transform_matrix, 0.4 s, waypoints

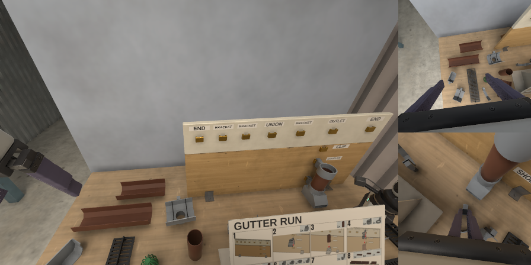R 437 -581 34, 26 15 -95, 50 -87 0, 14. L 388 280 392, 34 0 -94, 0 -100 0, 128. Base. Camera 158 -10 656, 83 -9 -54, -11 -99 0
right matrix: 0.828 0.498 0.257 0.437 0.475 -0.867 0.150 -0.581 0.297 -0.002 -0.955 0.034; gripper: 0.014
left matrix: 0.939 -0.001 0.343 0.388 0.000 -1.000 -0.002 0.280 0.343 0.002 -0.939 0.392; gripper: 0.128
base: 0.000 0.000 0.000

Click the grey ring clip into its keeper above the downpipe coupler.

right matrix: 0.828 0.499 0.255 0.437 0.477 -0.867 0.147 -0.581 0.295 0.000 -0.956 0.047; gripper: 0.000
left matrix: 0.942 -0.001 0.336 0.388 -0.001 -1.000 0.000 0.280 0.336 0.000 -0.942 0.392
